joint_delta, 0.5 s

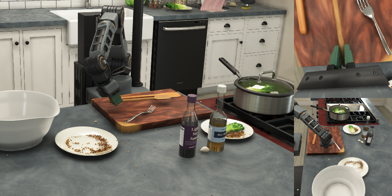R joints 38 27 93 -155 -81 -137, 443 -203 995, 1 51 -86, 100 0 1, 11. Torso joints 470. Camera 2032 -1020 1638, -81 49 -33, 50 86 5

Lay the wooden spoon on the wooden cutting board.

R500513499498501499489
